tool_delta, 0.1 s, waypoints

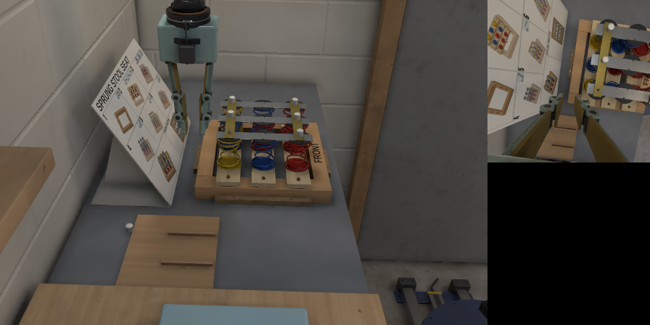R -104 541 986, 1 100 1, 100 -1 -2, 30. Base. Camera 1575, 1 55 84, 100 -2 0

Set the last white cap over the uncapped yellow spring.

R416444517501500500500 B500500500
